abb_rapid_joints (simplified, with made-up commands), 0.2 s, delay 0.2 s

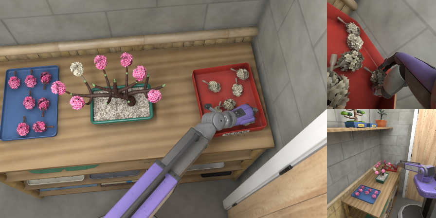R joints 62 74 157 -52 -31 53, 347 -715 776, -12 -36 -93, 15 -93 34, 46, tips 16 14 122, 24 75 123, 6 75 123, -8 29 65, -17 31 56. Torso joints 601. Base. Camera 9 -212 2053, 36 -15 -92, -39 -92 0
MoveAbsJ [61.9,74.1,157.5,-52.2,-30.7,53.2], v10, fine, tool0;
g_MoveTo 46.3;
Set_thumb [15.6,13.7,122.1];
Set_index [24.0,75.1,123.4];
Set_middle [5.7,74.8,123.4];
Set_ring [-8.0,28.9,65.1];
Set_little [-17.5,31.1,56.2];
Set_torso [601.2];
Set_base [0.0,0.0,0.0];

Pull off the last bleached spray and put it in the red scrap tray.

MoveAbsJ [61.0,77.1,147.4,-49.4,-33.1,49.2], v300, fine, tool0;
g_MoveTo 73.4;
Set_thumb [14.6,2.1,122.1];
Set_index [24.0,90.3,122.5];
Set_middle [5.7,90.1,122.5];
Set_ring [-8.9,30.8,74.8];
Set_little [-17.6,31.0,65.3];
Set_base [-0.1,-0.1,0.0];
